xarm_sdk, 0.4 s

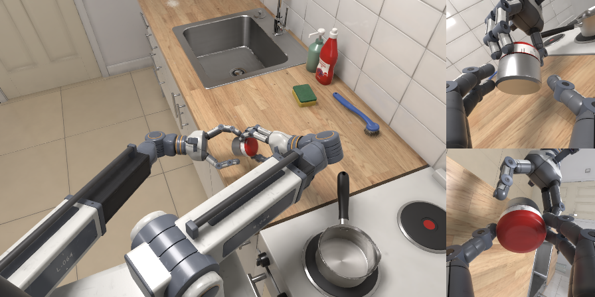R 371 -464 1028, 70 50 -50, 44 25 86, 54, tips 0 -36 145, 12 34 146, -12 35 146. L 399 -429 1013, -46 -89 3, -74 36 -56, 67, tips 0 43 145, 12 -40 147, -12 -41 147. Camera -208 -185 1755, 62 -21 -75, -36 -93 -4
right.set_servo_cartesian([370.9, -463.8, 1028.1, 120.2, -2.7, 123.9])
right.set_gripper_position(362)
right.move_thumb(0.0, -36.1, 145.2)
right.move_index(11.5, 34.1, 146.1)
right.move_middle(-11.5, 35.2, 146.1)
left.set_servo_cartesian([399.2, -428.9, 1012.7, -86.6, -55.8, 150.1])
left.set_gripper_position(453)
left.move_thumb(0.0, 43.4, 145.3)
left.move_index(11.5, -40.5, 146.8)
left.move_middle(-11.5, -41.4, 147.0)

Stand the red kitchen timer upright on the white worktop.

right.set_servo_cartesian([406.2, -477.6, 1032.4, 128.1, 3.0, 126.3])
right.set_gripper_position(261)
right.move_thumb(0.0, -13.3, 139.3)
right.move_index(11.5, 16.6, 142.2)
right.move_middle(-11.5, 17.6, 142.4)
left.set_servo_cartesian([424.6, -377.0, 1010.5, -86.7, -55.8, 150.1])
left.set_gripper_position(741)
left.move_thumb(0.0, 63.8, 145.5)
left.move_index(11.5, -63.5, 146.8)
left.move_middle(-11.5, -63.4, 147.0)
